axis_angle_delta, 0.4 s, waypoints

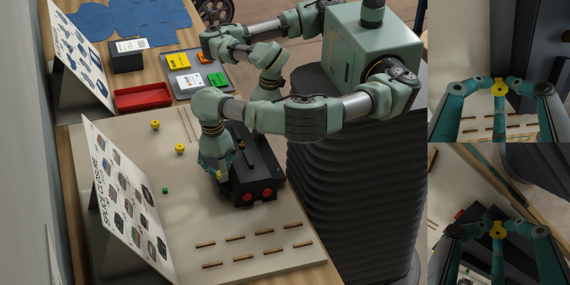R 336 3 103, 11 0 -99, -23 97 -3, 23, tips 0 -19 146, 16 9 145, -19 9 146. L 506 160 104, -11 0 -99, -85 -52 9, 24, tips 0 21 146, 17 -9 145, -18 -9 145. Base. Camera 845 1470 1291, -19 -76 -62, -97 26 -2

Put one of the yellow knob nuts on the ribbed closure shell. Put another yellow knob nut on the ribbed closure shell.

right position: 0.0 0.0 0.0; rotation: 0.16 -0.09 -0.98 3.2; gripper: 2.7; thumb: 0.0 -0.2 0.0; index: 0.2 0.1 0.0; middle: -0.2 0.1 0.0
left position: 0.1 0.0 0.0; rotation: 0.03 0.19 0.98 0.3; gripper: 2.7; thumb: 0.0 0.2 0.0; index: 0.2 -0.1 0.0; middle: -0.2 -0.1 0.0
base: 0.0 0.0 0.0
